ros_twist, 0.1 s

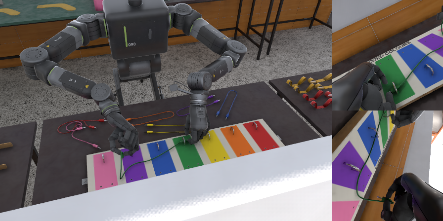R 704 -182 108, 79 -37 -49, 42 91 0, 0, tips 17 34 107, 19 55 108, 7 44 66, -10 41 60, -21 41 54. L 628 69 37, -1 -28 -96, -100 3 0, 10, tips 18 -29 106, 17 -65 108, 7 -43 73, -10 -40 66, -21 -39 59. Base. Camera 1253 -177 748, -74 19 -65, 26 96 -1

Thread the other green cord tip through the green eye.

right_twist: {linear: {x: 0.000, y: 0.000, z: 0.000}, angular: {x: 0.00, y: 0.00, z: 0.00}}
right_gripper: {position: 0.000}
right_thumb: {thumb_x: 0.000, thumb_y: 0.000, thumb_z: 0.000}
right_index: {index_x: 0.000, index_y: 0.000, index_z: 0.000}
right_middle: {middle_x: 0.000, middle_y: 0.000, middle_z: 0.000}
right_ring: {ring_x: 0.000, ring_y: 0.000, ring_z: 0.000}
right_little: {little_x: 0.000, little_y: 0.000, little_z: 0.000}
left_twist: {linear: {x: -0.004, y: -0.023, z: -0.056}, angular: {x: -0.07, y: 0.01, z: -0.03}}
left_gripper: {position: 0.009}
left_thumb: {thumb_x: 0.000, thumb_y: -0.009, thumb_z: -0.011}
left_index: {index_x: 0.000, index_y: 0.000, index_z: 0.000}
left_middle: {middle_x: 0.008, middle_y: -0.001, middle_z: -0.019}
left_ring: {ring_x: -0.001, ring_y: 0.000, ring_z: -0.019}
left_little: {little_x: -0.002, little_y: 0.000, little_z: -0.012}
cmd_vel: {linear: {x: 0.000, y: 0.000}, angular: {z: 0.00}}
